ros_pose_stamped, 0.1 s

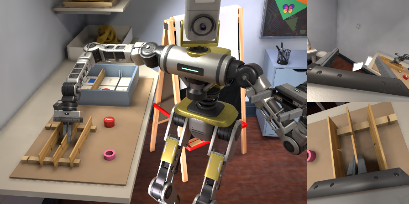R 474 -370 46, 49 24 -84, 44 -90 0, 4. L 380 377 369, 83 -55 -7, -56 -83 -1, 110. Base. Camera 1273 565 859, -74 -47 -48, -53 85 -1
right_pose: {position: {x: 0.4742, y: -0.3702, z: 0.0462}, orientation: {x: -0.935, y: -0.214, z: -0.275, w: 0.065}}
right_gripper: {position: 0.0044}
left_pose: {position: {x: 0.3797, y: 0.3773, z: 0.3689}, orientation: {x: 0.699, y: -0.214, z: 0.653, w: 0.196}}
left_gripper: {position: 0.1100}
base: {forward: 0.0000, left: 0.0000, turn_left: 0.000}

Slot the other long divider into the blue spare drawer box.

right_pose: {position: {x: 0.4742, y: -0.3702, z: 0.0671}, orientation: {x: -0.935, y: -0.215, z: -0.275, w: 0.064}}
right_gripper: {position: 0.0004}
left_pose: {position: {x: 0.3795, y: 0.3774, z: 0.3689}, orientation: {x: 0.699, y: -0.214, z: 0.653, w: 0.196}}
base: {forward: -0.0002, left: 0.0000, turn_left: 0.000}
